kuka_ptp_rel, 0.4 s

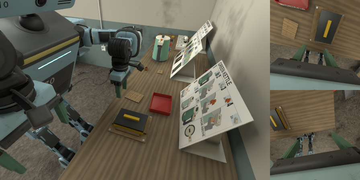R joints 139 62 -83 122 -66 106 -116, 381 -281 286, 1 1 -100, 0 -100 -1, 110. L joints 117 27 -81 115 93 -98 88, 415 73 166, 2 0 -100, -1 -100 0, 60. Torso joints 408. Base. Camera 611 -370 560, -22 75 -63, 95 31 4

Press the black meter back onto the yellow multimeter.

R: PTP_REL {A1 0.12, A2 -0.06, A3 0.07, A4 0.01, A5 0.11, A6 0.07, A7 0.11}
L: PTP_REL {A1 -0.07, A2 0.55, A3 0.27, A4 0.82, A5 0.10, A6 -0.17, A7 0.27}
